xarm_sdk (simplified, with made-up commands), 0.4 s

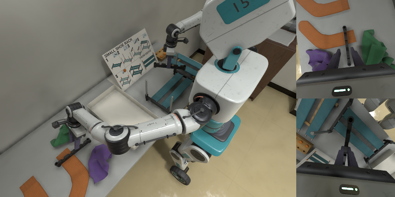R 429 -117 186, 1 0 -100, -52 85 0, 14. L 507 633 98, 4 41 -91, 100 -8 0, 42. Base. Camera -21 598 960, 39 -43 -81, -76 -65 -2
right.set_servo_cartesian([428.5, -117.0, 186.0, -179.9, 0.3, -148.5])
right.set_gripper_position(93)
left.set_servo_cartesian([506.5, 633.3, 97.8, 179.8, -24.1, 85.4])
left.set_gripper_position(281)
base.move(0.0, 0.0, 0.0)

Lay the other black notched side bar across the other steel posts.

right.set_servo_cartesian([385.1, -152.0, 227.7, -179.8, 0.3, -165.0])
right.set_gripper_position(2)
left.set_servo_cartesian([506.3, 633.0, 97.8, 179.8, -24.1, 85.4])
base.move(-0.1, 0.0, 0.0)
